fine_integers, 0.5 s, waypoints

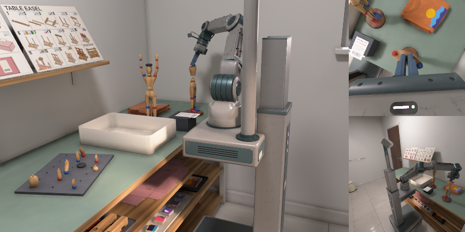R 414 -497 312, 38 22 -90, 51 -86 0, 5. Base. Camera -362 1367 564, 42 -86 -27, -90 -43 -3
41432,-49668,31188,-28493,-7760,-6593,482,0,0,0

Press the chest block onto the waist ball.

41432,-49668,30988,-28594,-7620,-6561,45,-6,3,11
